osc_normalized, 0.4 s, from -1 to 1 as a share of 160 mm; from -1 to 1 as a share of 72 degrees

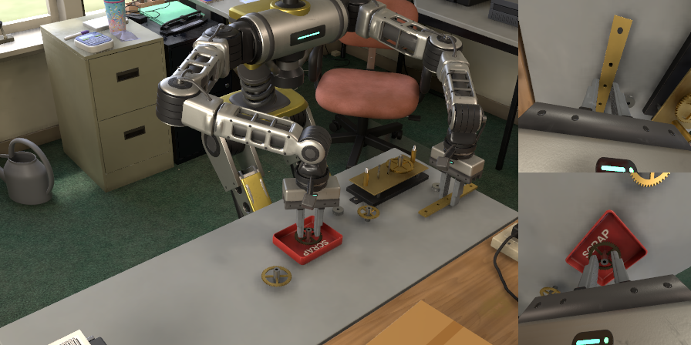R 470 -304 818, 0 0 -100, -54 -84 0, 24. L 560 57 798, 0 0 -100, -100 0 0, 22. Base. Camera 1232 -1039 1634, -66 52 -54, 62 79 0

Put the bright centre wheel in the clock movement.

[0.024, -0.064, 0.127, 0.000, 0.000, 0.000, 0.56, 0.000, 0.000, 0.000, 0.000, 0.000, 0.000, 1.00, 0.000, 0.000, 0.000]
